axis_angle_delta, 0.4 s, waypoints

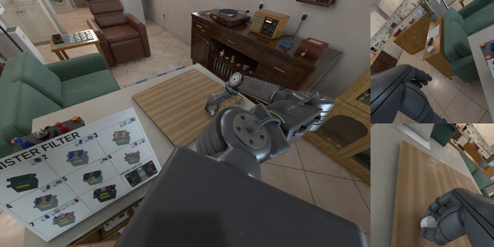R 186 -592 863, 0 0 -100, 87 50 0, 16, tips 13 24 104, 20 52 105, 4 53 105, -8 33 52, -18 33 47. L 514 242 1244, 0 0 -100, -100 0 0, 81, tips 13 10 103, 18 -89 104, 3 -90 105, -11 -90 102, -24 -88 86. Base. Head -63 52. Camera 86 -69 1408, 28 -55 -78, -89 -45 0

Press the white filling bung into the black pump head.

right position: 4.8 3.5 5.5; gripper: 0.1; thumb: 0.2 2.3 -0.9; index: -0.2 -1.3 -0.5; middle: 0.0 -1.3 -0.6; ring: 0.0 0.0 -0.2; little: 0.1 0.0 -0.2
left position: 0.0 0.0 0.0; rotation: -0.98 -0.21 -0.03 0.1
base: 0.0 0.0 0.0
head: 0.1 0.0
